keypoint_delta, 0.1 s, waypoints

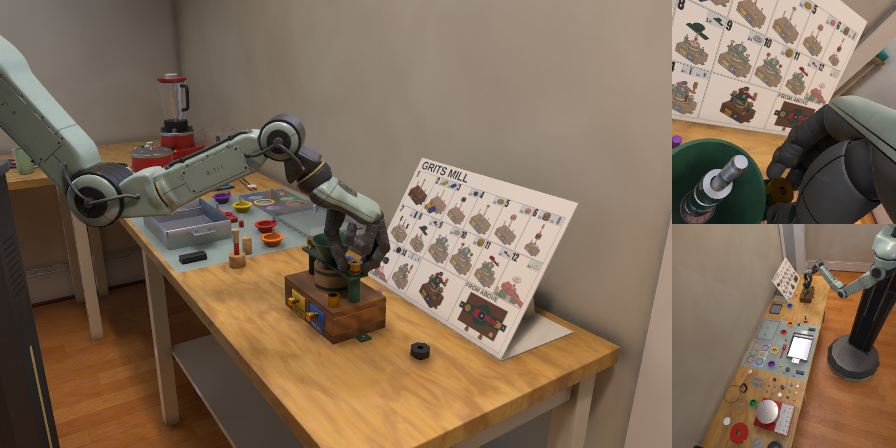R 34 400 948, 0 100 0, 100 0 -5, 21, tips 14 35 148, 32 73 150, 8 76 150, -14 51 67. Base. Camera 1327, 0 33 94, 100 0 0

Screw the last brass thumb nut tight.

R500500499496500500505500499t501499499i500503499m500504500r500500500
